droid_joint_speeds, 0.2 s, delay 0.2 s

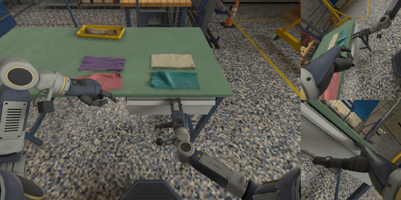R joints 84 30 -135 97 -62 -49 96, 485 -124 739, 62 0 -78, 78 0 62, 71, tips 107 0 79, 29 139 101, 5 33 82, -14 142 102, -26 54 111. L joints 62 52 -52 115 81 -99 -23, 399 195 963, 2 -5 -100, -50 86 -6, 0, tips 33 -78 95, 28 -110 121, 6 -40 64, -10 -38 59, -22 -37 54. Torso joints 520. Base. Head 0 52. Camera 106 1 1374, 61 0 -79, 0 -100 0

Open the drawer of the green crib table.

[0.01, 0.04, -0.01, 0.10, 0.21, -0.03, -0.15, 0.41, 0.000, 0.000, 0.000, 0.005, -0.004, -0.004, 0.000, 0.000, 0.000, 0.000, 0.000, 0.000, 0.000, -0.003, -0.002, 0.00, 0.00, 0.00, 0.00, 0.00, 0.00, 0.00, 1.00, 0.000, 0.000, 0.000, 0.000, 0.000, 0.000, 0.000, 0.000, 0.000, 0.000, 0.000, 0.000, 0.000, 0.000, 0.000, 0.000, 0.000, 0.000, 0.00, 0.00, 0.00]
